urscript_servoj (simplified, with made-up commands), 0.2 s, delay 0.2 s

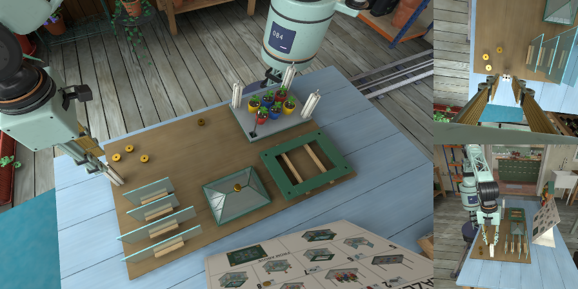R joints -1 61 51 0 67 26, 1072 9 171, 0 0 -100, 43 90 0, 40. Torso joints 167. Base. Camera 1056 413 680, -37 -34 -86, -66 75 -1
servoj([-0.0089, 1.0685, 0.8975, -0.0003, 1.1765, 0.4570])
rq_move(198)
set_torso([0.167])
set_base([0.000, 0.000, 0.0000])

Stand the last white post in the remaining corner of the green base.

servoj([-0.0111, 1.0756, 0.9228, -0.0009, 1.1387, 0.4598])
